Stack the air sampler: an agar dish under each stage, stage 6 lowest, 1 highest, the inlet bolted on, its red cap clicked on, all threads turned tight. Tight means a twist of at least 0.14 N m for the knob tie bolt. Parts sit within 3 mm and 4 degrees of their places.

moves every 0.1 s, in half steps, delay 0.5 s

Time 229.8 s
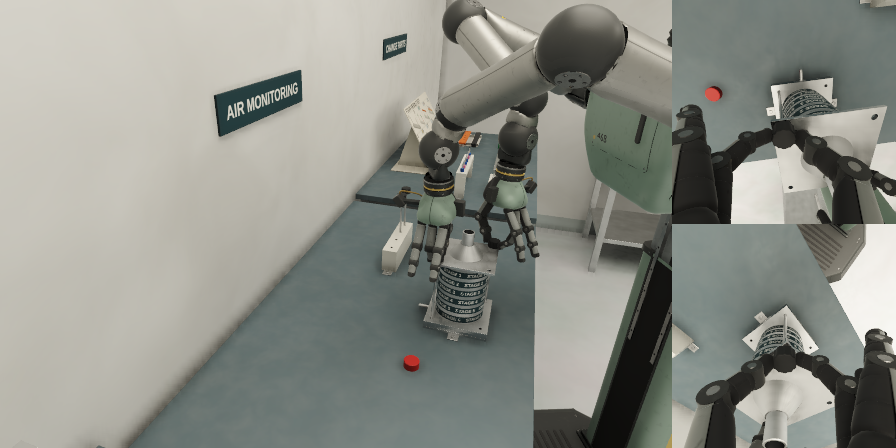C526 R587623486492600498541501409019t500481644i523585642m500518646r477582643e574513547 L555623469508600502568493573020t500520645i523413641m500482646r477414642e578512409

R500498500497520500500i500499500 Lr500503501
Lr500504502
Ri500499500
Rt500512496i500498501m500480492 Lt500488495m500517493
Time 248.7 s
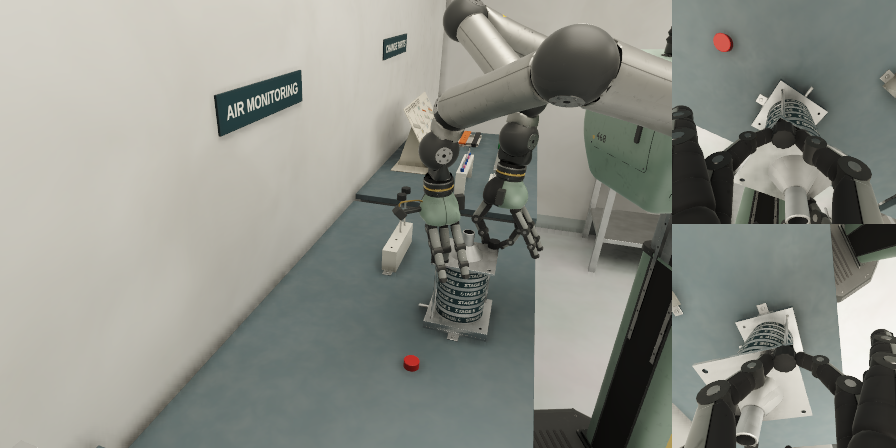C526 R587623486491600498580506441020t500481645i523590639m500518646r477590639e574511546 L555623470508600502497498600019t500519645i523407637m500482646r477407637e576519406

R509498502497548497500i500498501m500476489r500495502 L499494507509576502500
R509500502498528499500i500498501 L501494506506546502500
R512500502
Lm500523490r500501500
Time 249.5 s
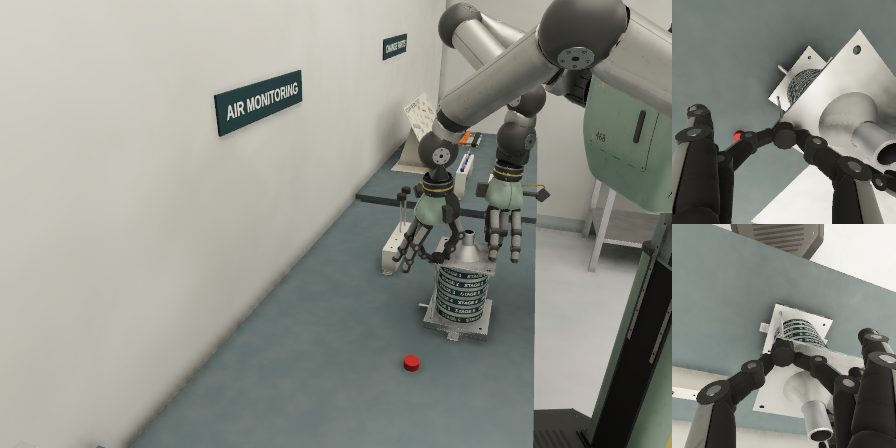C526 R586623485491600498499498400017t500481645i523582644m500516646r477578645e573514547 L554623469508600502598491518019t500520645i523417643m500483646r477420645e579508412

L501494506498472499500
L502496504497450497500t500501500
L504498501494422498500m500500499
L504498498491400495500t500503500i500497498m500497500r500496498
L507500498491392495500m500496500
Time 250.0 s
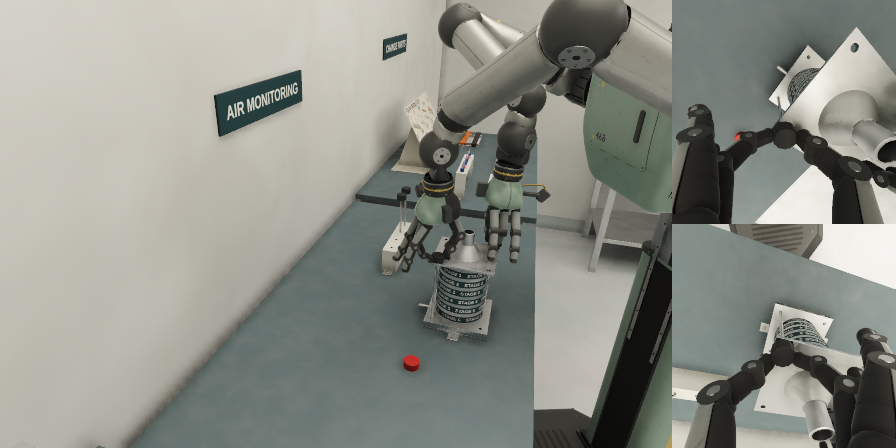C526 R586623485491600498498498400017t500481645i523581644m500516646r477577645e573514547 L554623469508600502598492521020t500521645i523417644m500483646r477421645e579508412

L506500499491388495500
L506498499491388495500i500499500m500499500e492526491
L504498498490388497500i500497498r500496497
L504498498488386496500i500494496r500493495
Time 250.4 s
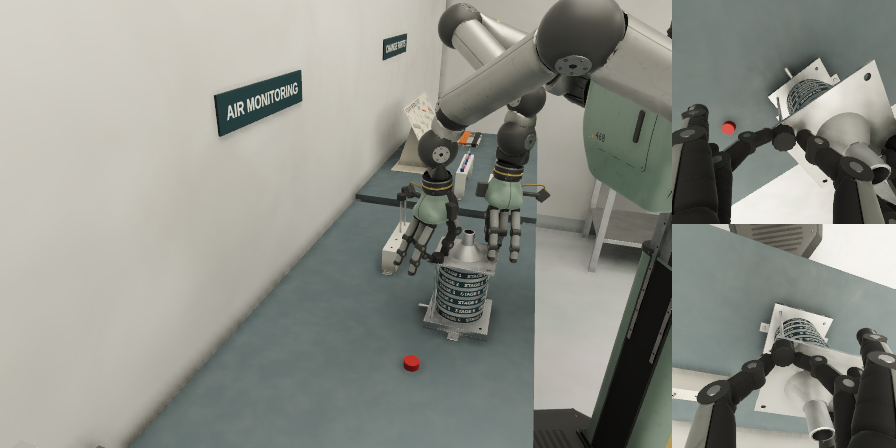C526 R586623485491600497498497400017t500482644i523581644m500516646r477577645e573514547 L554623470508600503579492561024t500522646i523416643m500481646r477420645e578512409

L504498501491390495500t500500499i500491493r500488492
L504498501491390495500i500492494m500499500r500488492
L506498499490394497500r500489493
L506500499490404497500i500495496e494520501
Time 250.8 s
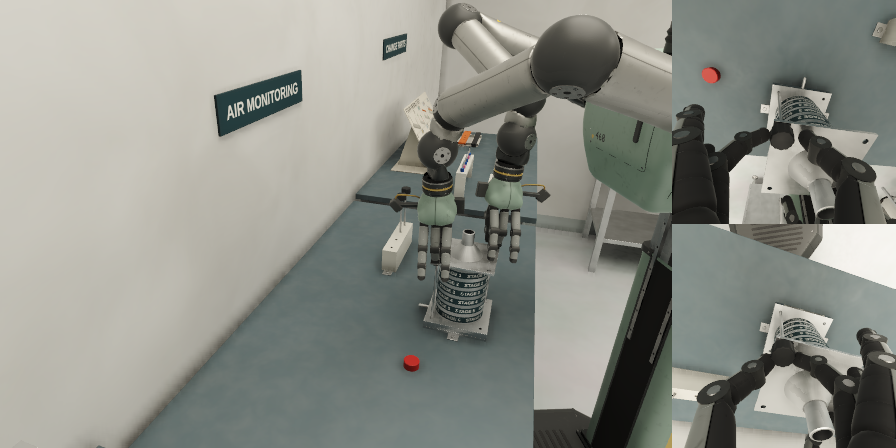C526 R586623485491600498498497400017t500482644i523581644m500516646r477577645e573514547 L554623470508600503507496600030t500525646i523413641m500477646r477417643e576518405

L506498499493424497500i500489491r500495496
L504498501496456499500
hold
hold
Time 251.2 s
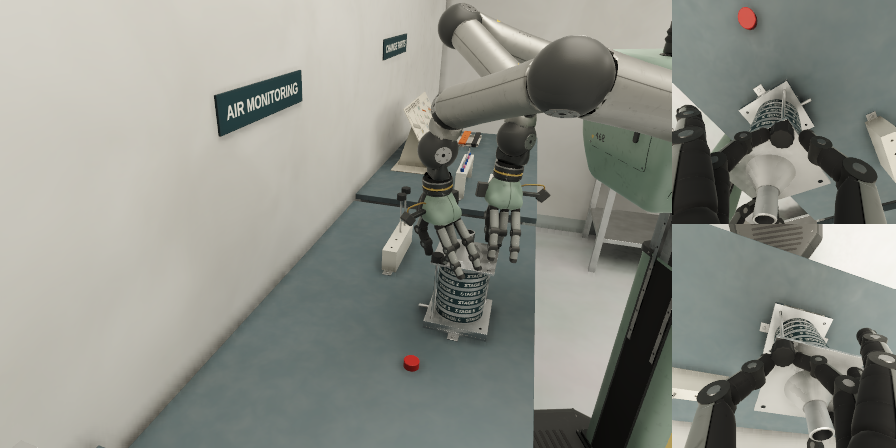C526 R586623485490600498498497400017t500482644i523581644m500516646r477577645e573514547 L554623470509600503432504573030t500525645i523409639m500477646r477405635e575525403

Li500495495r500497497
Lt500499500m500501500
L508496506501500498500t500495500i500495496m500504500
L508494509501502498500
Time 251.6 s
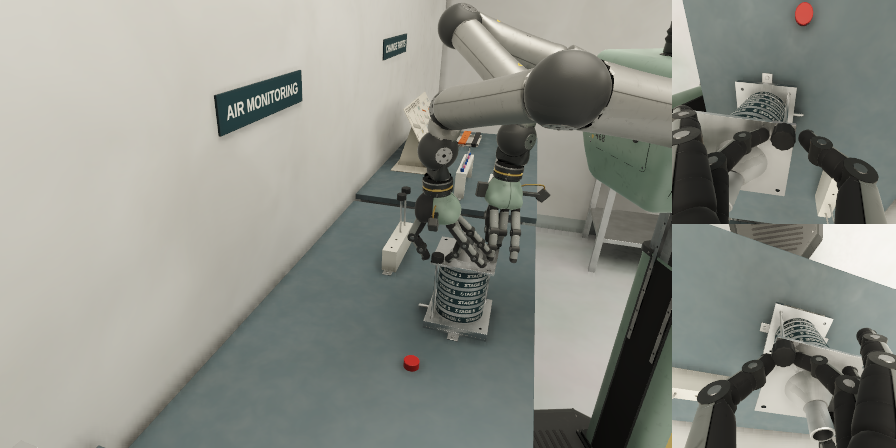C526 R586623486490600498498497400017t500482644i523581644m500517646r477570648e573514547 L554623469508600502407507535030t500525645i523404635m500477646r477400632e574526402

L507494508500504500500m500504500
L508494506502510501500t500496500m500504500
L506496505502524501500t500496500m500499500
L506496502503540503500t500498499m500504499
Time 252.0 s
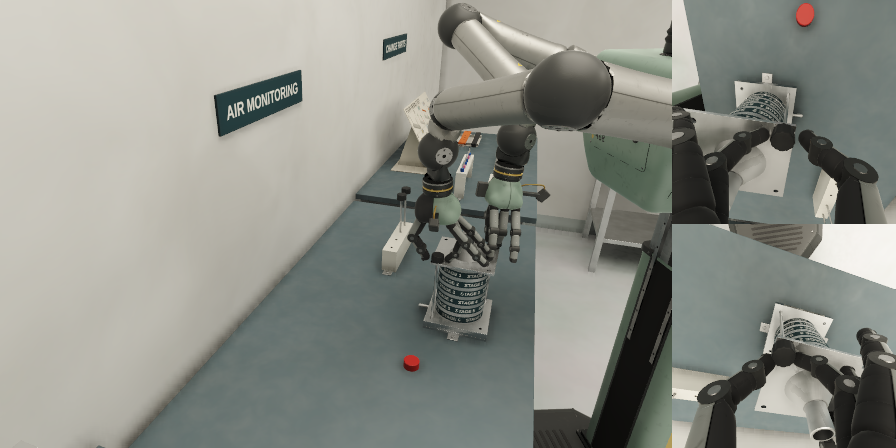C526 R586623486490599497499497400017t500482644i523581644m500517646r477570648e573514547 L554623470508600502407507536029t500524645i523402633m500478646r477400631e574526402

L504496501507570503500t500492497i500501501m500513495r500503502
L503498500509596505500t500487494i500504504m500523490r500506505
L503498500509608505500t500485494i500507506m500526489r500506505e506472515
Re502496501 L502496501509612505500i500508506r500506505
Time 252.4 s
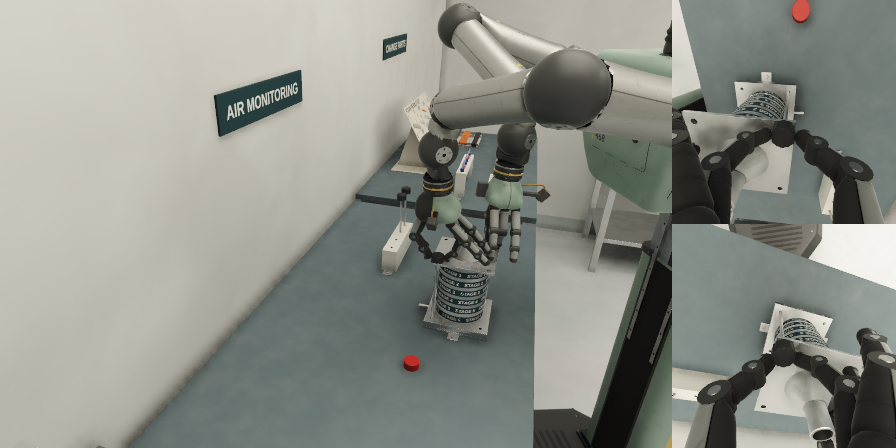C526 R586623486490599497499497400017t500482644i523581644m500517646r477574646e573514547 L554622470508600503410506542023t500521645i523399630m500480647r477400631e574526403

L499494502511614506500i500506505r500506505
L497494503511614506500i500506504r500507505
L497494503512614504500i500507504r500507504
L498494506512610504500i500505503r500507504
